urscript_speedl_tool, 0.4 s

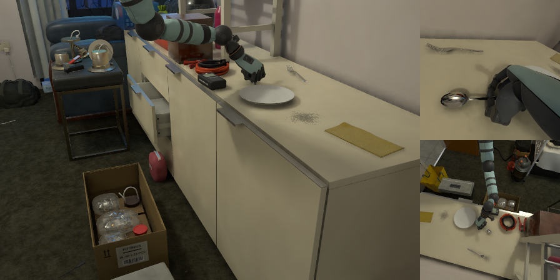R 176 492 1535, 11 94 33, 91 4 -42, 0, tips 14 38 107, 21 50 108, 5 43 65, -12 41 57, -27 39 53. Base. Camera 1228, 0 44 90, 100 1 0

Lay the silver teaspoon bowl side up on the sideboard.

speedl(in_tool([0.025, -0.002, -0.063, 0.00, 0.00, 0.00]), a=5)
rq_move(254)
set_thumb([-0.002, -0.013, 0.007])
set_index([0.000, 0.011, 0.010])
set_middle([0.000, 0.002, 0.001])
set_ring([0.000, 0.000, 0.003])
set_little([0.000, 0.000, 0.000])
set_base([0.000, 0.000, 0.000])
